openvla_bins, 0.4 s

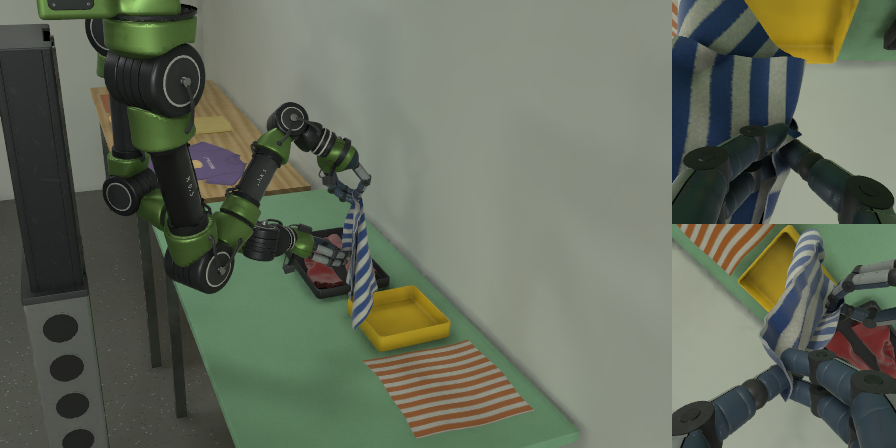R 42 -66 1600, 34 67 66, -92 11 37, 0, tips 0 -5 142, 12 6 145, -12 6 146. L 16 77 1737, 88 30 36, -20 -43 88, 0, tips 0 5 146, 12 -4 148, -12 -5 147. Base. Camera 1014, 3 -90 -43

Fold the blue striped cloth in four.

128 133 125 125 114 117 0 128 128 128 128 128 128 128 128 128 108 116 132 132 159 160 1 128 128 128 128 128 128 128 128 128 128 128 128
